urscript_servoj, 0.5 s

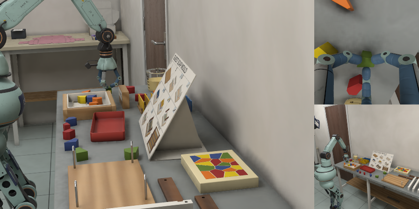R joints -10 40 103 -1 32 -53, 485 89 27, 0 1 -100, 44 90 0, 21, tips 0 -19 133, 16 9 133, -16 9 133. Torso joints 308. Base. Camera 185 -2310 586, 21 94 -26, 97 -23 -3
servoj([-0.1746, 0.6976, 1.8000, -0.0212, 0.5513, -0.9198])
rq_move(217)
set_thumb([0.000, -0.019, 0.133])
set_index([0.016, 0.009, 0.133])
set_middle([-0.016, 0.009, 0.133])
set_torso([0.308])
set_base([0.000, 0.000, 0.0000])

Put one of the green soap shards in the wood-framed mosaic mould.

servoj([-0.1750, 0.6755, 1.8028, -0.0207, 0.5706, -0.9201])
rq_move(244)
set_thumb([0.000, -0.016, 0.131])
set_index([0.011, 0.007, 0.130])
set_middle([-0.011, 0.006, 0.130])
